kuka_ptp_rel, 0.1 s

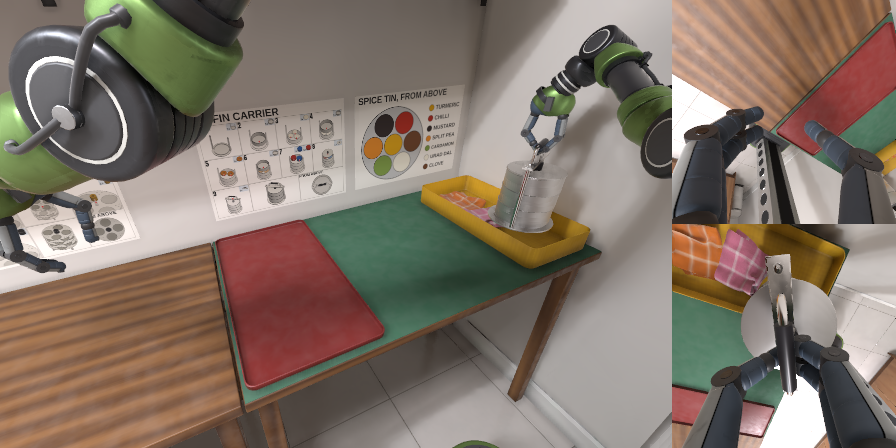R joints 35 -1 115 34 -90 129, 444 -396 309, 0 0 -100, -91 -41 0, 0, tips 0 -2 141, 12 0 144, -12 0 144. L joints 59 39 52 52 -109 83, 464 632 303, 9 -24 -97, 63 -74 24, 45, tips 0 32 146, 12 -30 147, -12 -30 147. Torso joints 842. Base. Camera -85 400 570, 80 -33 -50, -40 -92 -4

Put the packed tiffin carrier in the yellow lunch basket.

R: PTP_REL {A1 1.17, A2 0.38, A3 -0.58, A4 0.24, A5 0.09, A6 -0.69}
L: GRIP(45.3)
